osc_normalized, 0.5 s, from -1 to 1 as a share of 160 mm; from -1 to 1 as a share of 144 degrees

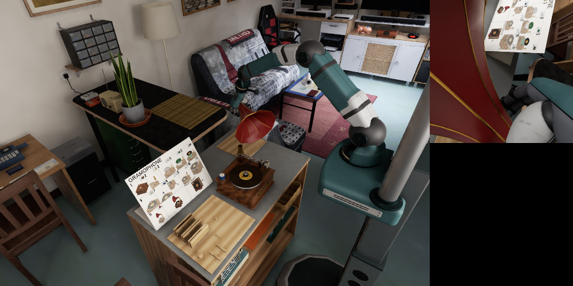R 666 -149 381, -6 -57 -82, 54 67 -51, 50, tips 16 14 124, 25 81 125, 7 78 125. Base. Camera -7 891 1107, 52 -60 -60, -79 -61 -7

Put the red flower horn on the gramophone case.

[-0.250, 0.333, -0.030, 0.024, 0.135, -0.010, 0.26, 0.009, -0.001, 0.001, 0.000, 0.000, 0.000, -0.006, 0.003, 0.006, 0.000, 0.000, 0.000]
